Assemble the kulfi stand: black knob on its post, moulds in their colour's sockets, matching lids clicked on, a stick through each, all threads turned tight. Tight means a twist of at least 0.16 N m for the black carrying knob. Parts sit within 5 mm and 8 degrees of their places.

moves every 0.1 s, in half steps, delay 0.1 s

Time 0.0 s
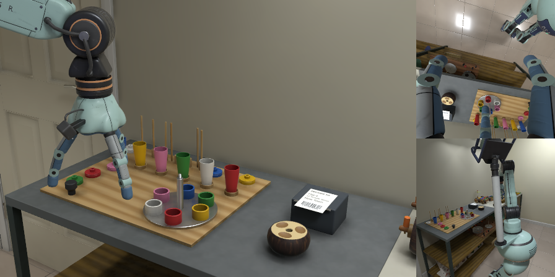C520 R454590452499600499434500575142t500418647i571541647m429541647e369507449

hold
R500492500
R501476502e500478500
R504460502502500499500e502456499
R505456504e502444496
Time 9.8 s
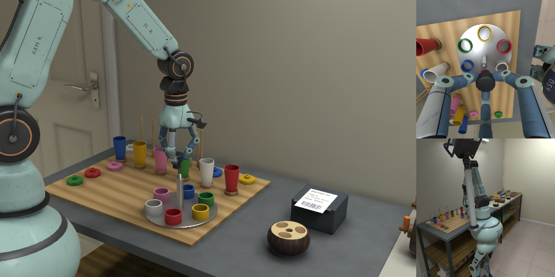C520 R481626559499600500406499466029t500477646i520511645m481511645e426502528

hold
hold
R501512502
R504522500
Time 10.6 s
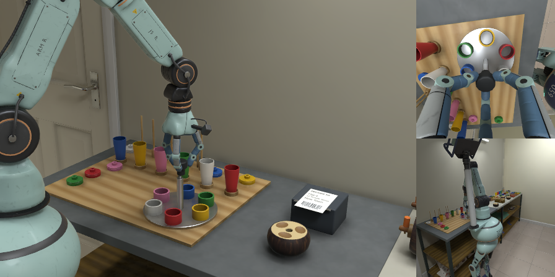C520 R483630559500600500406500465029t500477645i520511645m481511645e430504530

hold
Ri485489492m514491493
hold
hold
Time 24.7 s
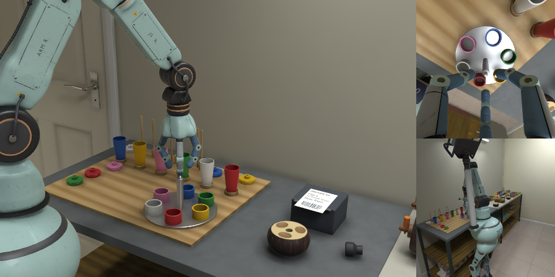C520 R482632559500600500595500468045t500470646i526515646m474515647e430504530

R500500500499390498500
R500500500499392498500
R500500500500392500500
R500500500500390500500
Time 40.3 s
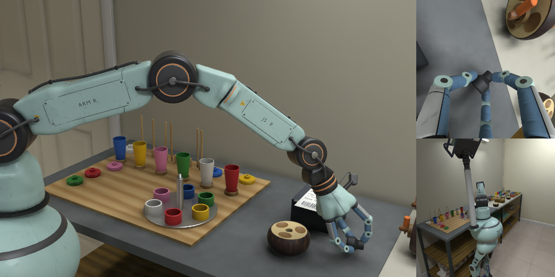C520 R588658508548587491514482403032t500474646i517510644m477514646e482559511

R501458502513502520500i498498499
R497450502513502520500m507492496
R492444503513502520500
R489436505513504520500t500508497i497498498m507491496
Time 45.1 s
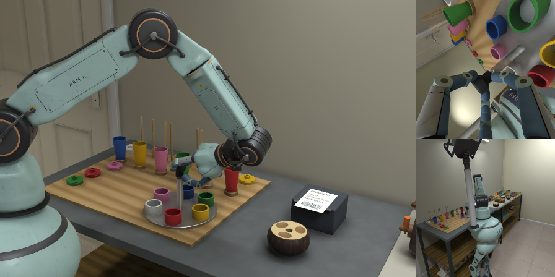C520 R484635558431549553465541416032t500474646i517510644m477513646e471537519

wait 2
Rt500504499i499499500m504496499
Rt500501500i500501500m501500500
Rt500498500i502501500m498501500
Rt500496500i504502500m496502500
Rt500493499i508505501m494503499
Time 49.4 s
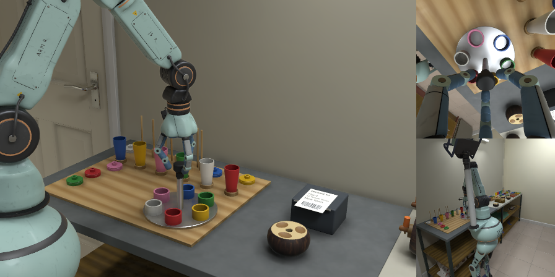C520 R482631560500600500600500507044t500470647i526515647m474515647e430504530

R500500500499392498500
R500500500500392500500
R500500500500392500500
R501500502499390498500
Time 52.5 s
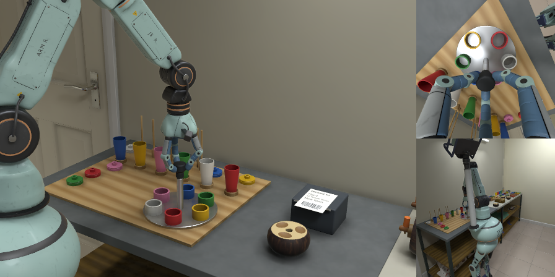C520 R482632560500600500408500539029t500478645i519511645m481511645e430504530

R500504500500610500500
R500504500498610501500
R500504500501610502500
R502504499501612502500
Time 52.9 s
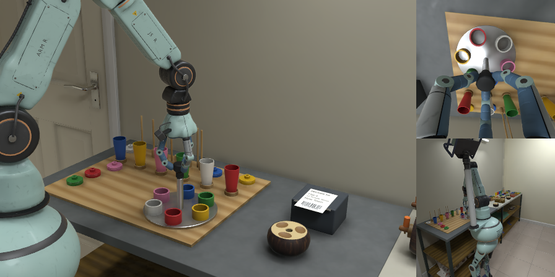C520 R482632560500600500456500590029t500478645i519511645m481512645e430504530

R500502500501610502500
R500502500501610502500
R500504500500610500500
R500504500500608500500
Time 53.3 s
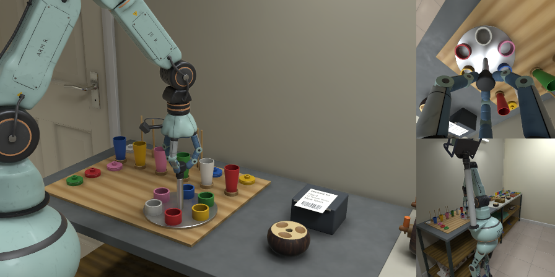C520 R482632560500600500537500593029t500478645i520511645m481512645e430504530

R500502500501610502500
R502502499501612502500
R500504500501610502500
R500502500500610500500i483492492m515489492
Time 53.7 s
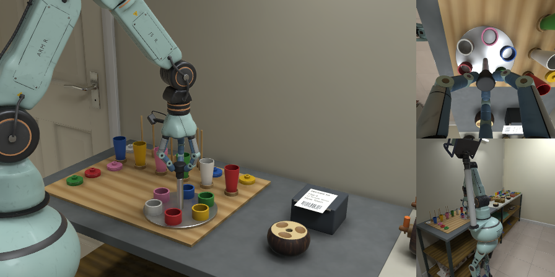C520 R482632560500600500593500537029t500478645i520511645m481512645e430504530

R500502500500608500500
R500502500500608500500
R500502500500610500500
R500502500501610502500
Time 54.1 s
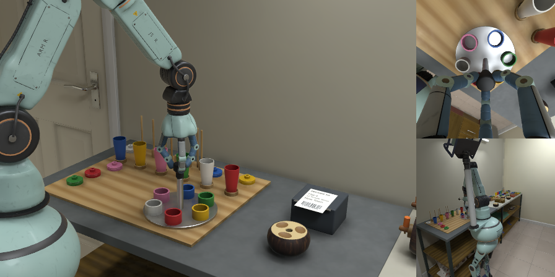C520 R482632560500600500586500448029t500478645i520511645m481511645e430504531

R502502499501608502500
R500502500500608500500
R500502500500610500500
R500502500500610500500
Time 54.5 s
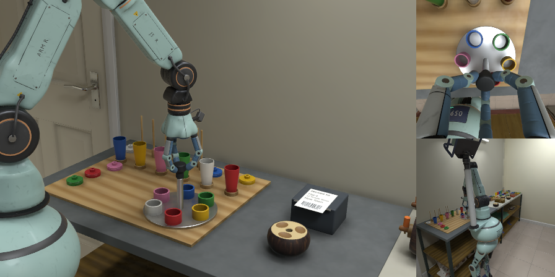C520 R482632560499600500531500405029t500478645i519511645m481511645e431504530

R500502500500608500500
R500502500500608500500
R500502500500604500500t500509496i487494494m512492494
R500502500500570500500t500503499i496498499m504497499
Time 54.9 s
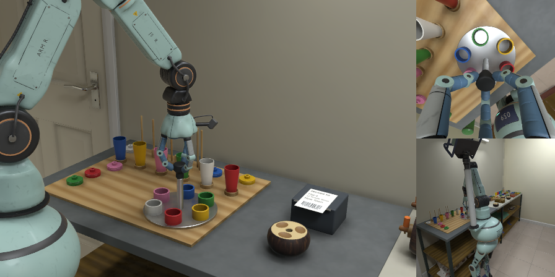C520 R482632560500600500443500418029t500478645i519511645m481511645e430504530

R500502500500532500500t500499500i501500500m499500500
R500502500500510500500t500497500i503502500m497501500
Rt500496500i503502500m497502500
hold
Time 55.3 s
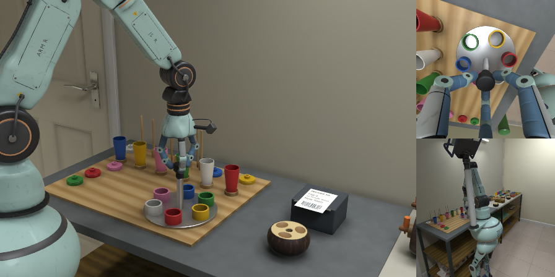C520 R482632560500600500426500433034t500475646i522512645m478512646e430504530

Rm498501500
R500500500500492500500t500499500i502501500m498501500
R500500500500454500500t500498501i502502501
R500500500500414500500i502502501m498501501
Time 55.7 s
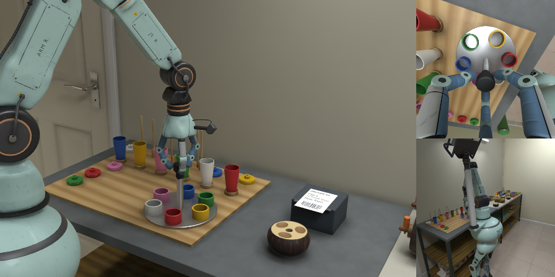C520 R482632560500600500427500431039t500472646i524513646m476514646e430504530

R500500500500394500500
R500500500499392498500t500499500
R502500499499392498500
R500500500500390500500
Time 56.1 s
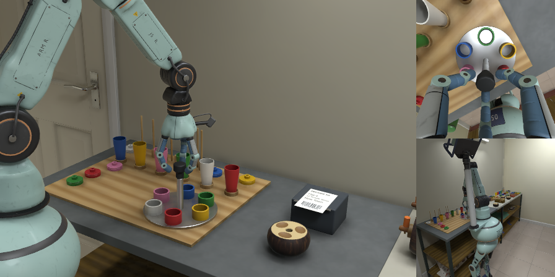C520 R482632560500600500491500400043t500471647i525515646m474515647e431504531

R500500500500390500500
R500500500500392500500
R500500500500392500500
R500500500500390500500
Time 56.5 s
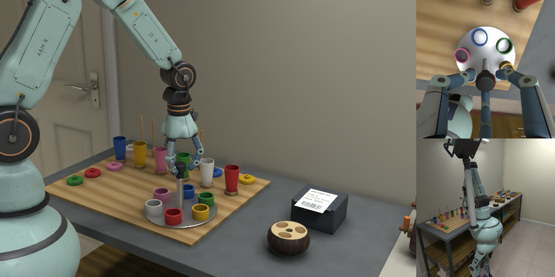C520 R482632560500600500567500426043t500470646i525515646m474515647e431504530

R500500500499390498500
R500500500499390498500
R500500500500392500500
R500500500500392500500
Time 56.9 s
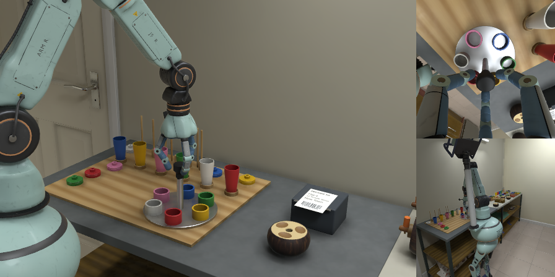C520 R482632560500600500600500510043t500470646i525515646m474515647e430504530

R500500500500392500500
R500500500500392500500
R500500500499390498500
R500500500499390498500
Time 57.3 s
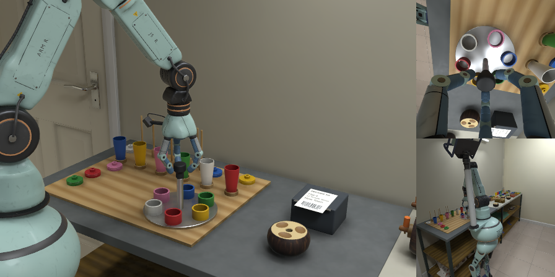C520 R482632560500600500569500573043t500470646i525515646m474515647e431504530

R500500500500390500500
R500500500500392500500
R500500500499392498500
R500500500499390498500
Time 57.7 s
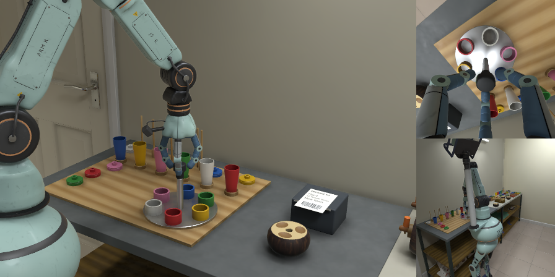C520 R482632560500600500493500600043t500470646i525515646m474515647e431504530

R500500500500390500500
R500500500500390500500
R500500500499392498500
R500500500499392498500
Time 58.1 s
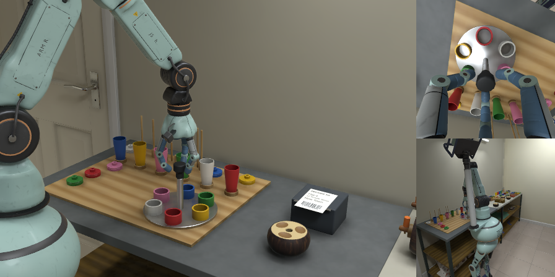C520 R482632560500600500415500553043t500470646i525515646m474515647e431504530

R500500500500392500500
R500500500500396500500t500506500i495497500m506497500
R500500500500432500500t500512500i490494500m510494500
Rt500501500i498499500m503499499
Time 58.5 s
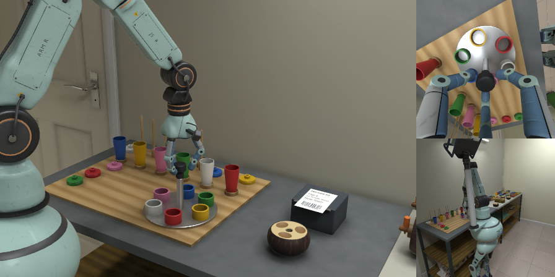C520 R482632560499600500402499480037t500473647i523513647m477513647e431505531

R500500500500536500500t500505498i492495497m509495496
R500500500500586500500t500511495i486492493m515492492
R501500502500606500500t500515494i482490490m519488490
R503500501500608500500
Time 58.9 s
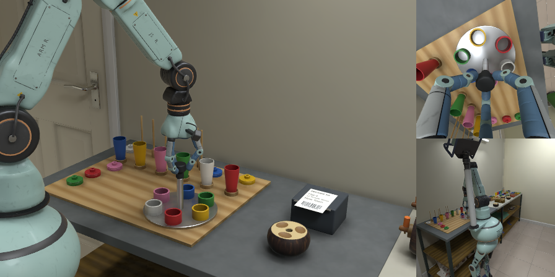C520 R482632560500600500401500516030t500477646i520511646m481512646e431505531

R502500499500610500500t500513494
R500500500500608500500i482491491m516487491
R500498500500608500500
R502498499501610502500
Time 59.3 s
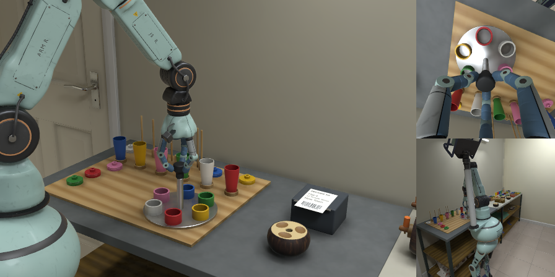C520 R482632560500600500436500577029t500477646i520511646m481512646e431505531

R502500499501610502500
R502498499500610500500
R502498499500610500500
R502498499500610500500
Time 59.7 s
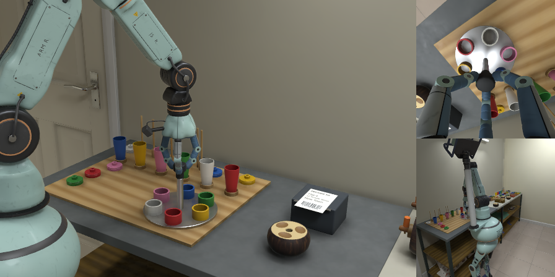C520 R482632560500600500523500597029t500477646i519511646m481512646e431505531

R502498499501610502500
R502498499501608502500
R500498500500610500500
R500498500500608500500i482493491
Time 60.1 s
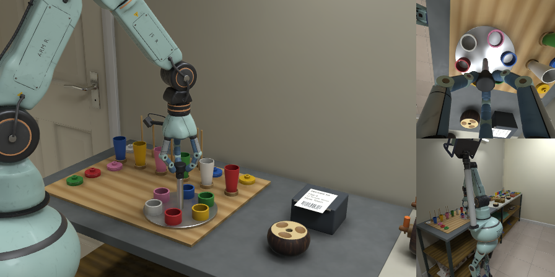C520 R482632560499600500582501557029t500477646i520510646m481512646e431505531

R499498498500610500500
R499498498500610500500
R500498500500608500500
R500498500503610501500
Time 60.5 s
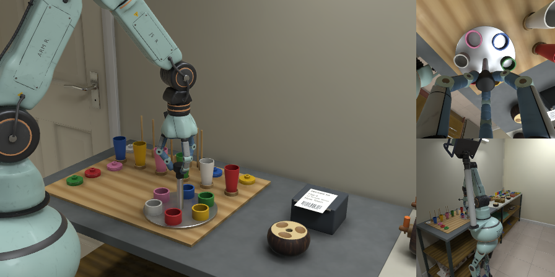C520 R482632560500600499595500468029t500477646i519511646m481512646e431505531

R500498500503610501500
R500498500500610500500
R500498500500610500500m516487490
R500498500500610500500
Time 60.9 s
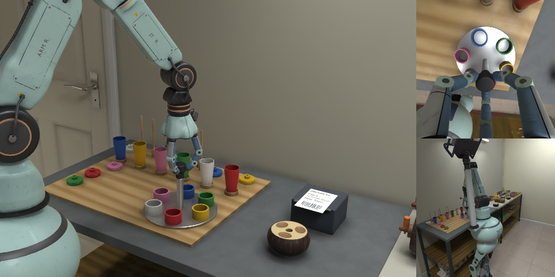C520 R482632560500600500541500409029t500477646i519511646m481512646e431505531

R500498500501610502500
R500498500501610502500
R500498500500610500500
R500498500500602500500t500510496i487494494m513490493
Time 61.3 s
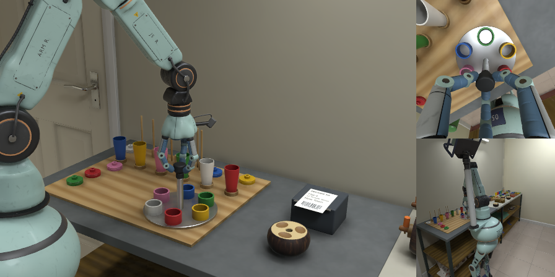C520 R482632560499600500470500405029t500477646i519511646m481512646e431505530

R500498500500570500500t500503499i496498498m505496498
R501498502500532500500t500499500i501500500m499500500
R501498502500510500500t500497500i503502500m498501500
Rt500495500i504502500m496502500
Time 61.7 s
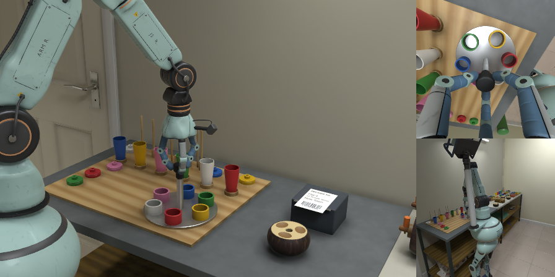C520 R482632560500600500425500433033t500476646i521512646m479513647e431505530

Rt500496500
Rt500498500
R499500498500492500500t500499500i502501500m498501500
R499500498500454500500t500499500
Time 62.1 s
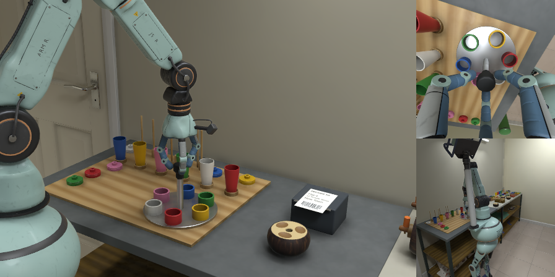C520 R482632560500600500425500434040t500472646i524514646m476515647e431505530

R500500500499414498500
R500500500499396498500i501501500m499500500
R498500501500390500500
R500500500500390500500t500499500
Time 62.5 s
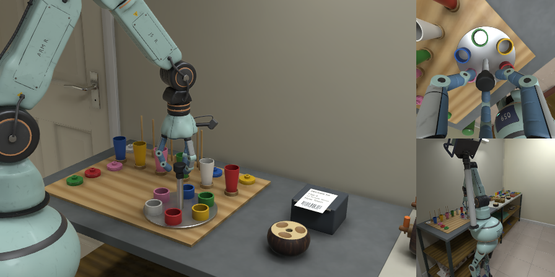C520 R482632560500600500470500405043t500471646i525514646m475515647e431504530

R500500500500390500500
R500500500500392500500
R500500500500392500500
R500500500499392498500
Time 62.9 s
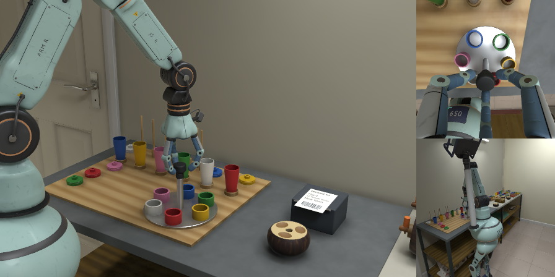C520 R482632560500600500559500419044t500470646i526515646m474515647e431505530

R500500500499390498500
R500500500500392500500
R500500500500392500500
R500500500500390500500
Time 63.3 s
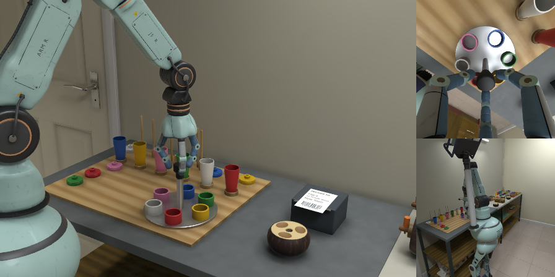C520 R482632560500600500599500488044t500470646i526515646m474515647e431504530

R500500500500390500500
R500500500500390500500
R500500500499390498500
R500500500499390498500
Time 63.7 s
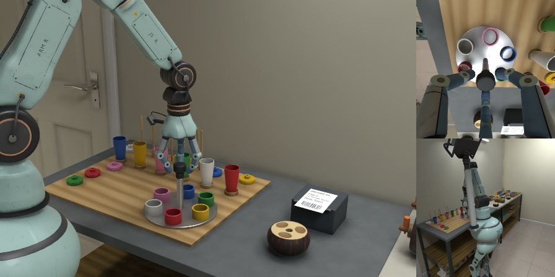C520 R482632560500600500582500557044t500470646i526515646m474515647e431504530

R500500500500390500500
R500500500500392500500
R501500502500392500500
R500500500499390498500
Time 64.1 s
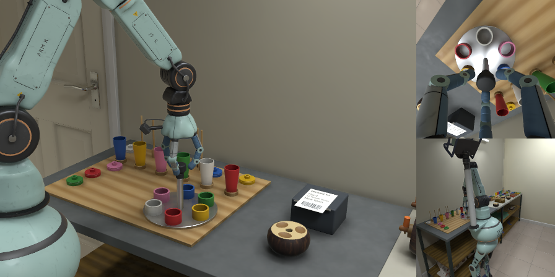C520 R482632560500600500503500600044t500470646i526515646m474515647e431505530

R500500500499392498500
R500500500500392500500
R500500500500390500500
R500500500499390498500
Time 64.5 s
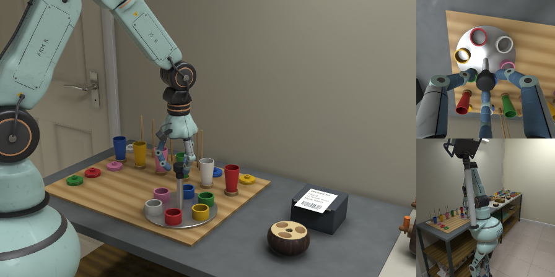C520 R482632560500600500437500577044t500470646i526515646m474515647e431505530

R500500500499390498500
R500500500500392500500
R500500500500398500500t500505500i496497500m505497500
R500500500500432500500t500511500i491494500m510494500
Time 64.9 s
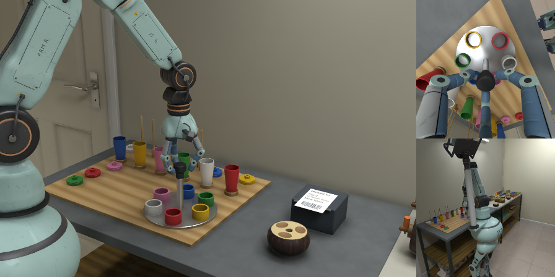C520 R482632560499600500400499496044t500470646i525515646m475515647e431505531

Rt500511500i491495500
R500500500502534499500t500502499i496498499m505497498
R500500500500584500500t500506496i490495495m511493494
R500500500500606500500t500511494i485492491m516490490
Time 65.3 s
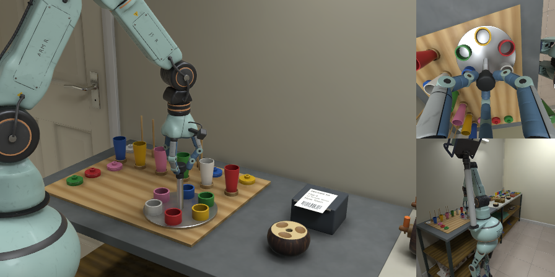C520 R482632560500600500400500495031t500476647i521511647m480512647e431504530

R500500500500610500500t500509496i487494494m513491493
R502498499501610502500t500510496i486494493m514490492
R502498499501610502500t500512495i484493492m516489491
R500498500500608500500i483492491
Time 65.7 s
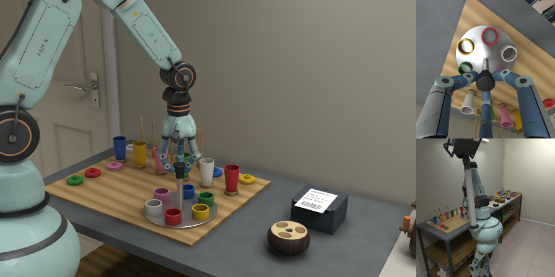C520 R482632560500600500429500571029t500477645i520510646m481512646e431505530

R500498500500608500500
R500498500501610502500
R502498499501610502500
R502498499500612500500
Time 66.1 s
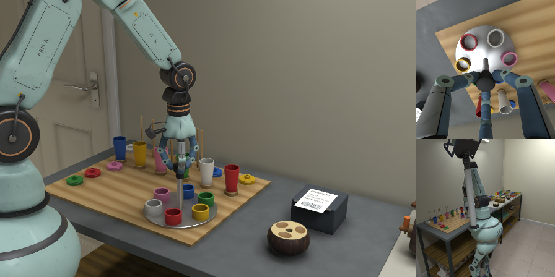C520 R482632560500600500504500600029t500478646i520510646m481512646e431505530

R500498500500608500500
R500498500501610502500
R502498499501610502500i482493492m516488491
R500498500500610500500
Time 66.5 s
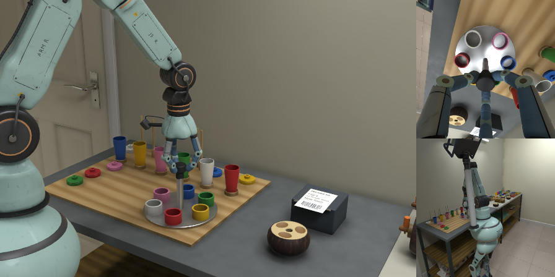C520 R482632560500600500576500564029t500477646i520510646m481512646e431505531

R500498500500608500500
R502498499501610502500
R502498499501610502500
R500498500500610500500
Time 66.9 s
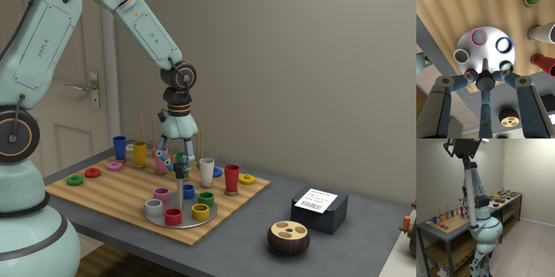C520 R482632560499600500599501488029t500477646i520510646m481511646e431505531

R500498500500610500500
R500498500500608500500
R500498500500610500500
R500498500500610500500
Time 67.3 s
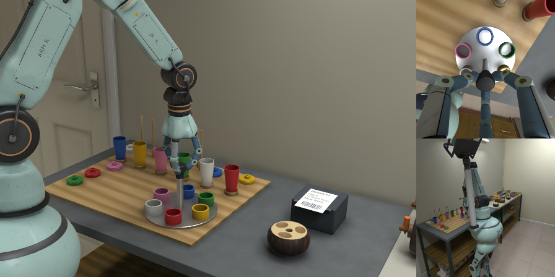C520 R482632560499600500558500419029t500477646i519510646m480511646e431505531

R500498500500610500500
R500498500500608500500
R500498500500608500500
R500498500500610500500
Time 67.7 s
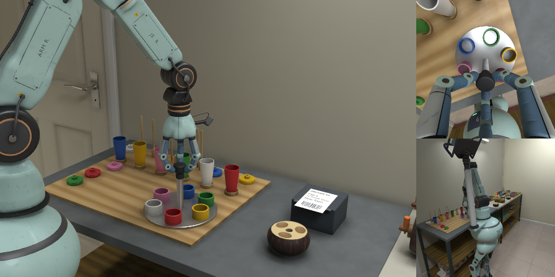C520 R482633560500600500480500402029t500477646i519510646m480511646e431505531

R500498500500604500500t500509496i487495494m513491493
R500496500500570500500t500503499i495498498m504497498
R500496500500532500500t500499500i501500500m499500500
R500498500500510500500t500497500i503501500m498501500
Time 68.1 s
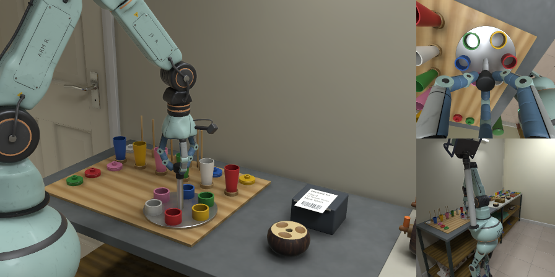C520 R482632560500600500427500432031t500477646i520511646m480512646e431505531

Rt500495500i504502500m496502500
hold
R500500500500500500500t500498500i503502500m497502500
R500500500500494500500t500499500i502502500m498501500
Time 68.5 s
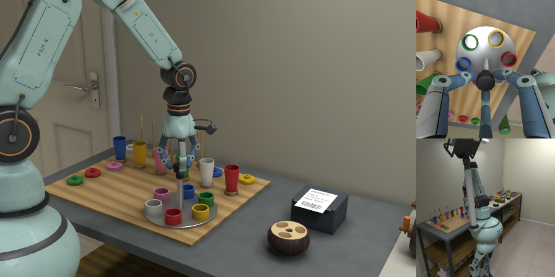C520 R482632560500600500425500434039t500472646i523512646m476514647e431504530

R500500500500458500500
R500500500500420500500t500499501
R500500500500402500500
R500500500499400498500t500499500i501501500
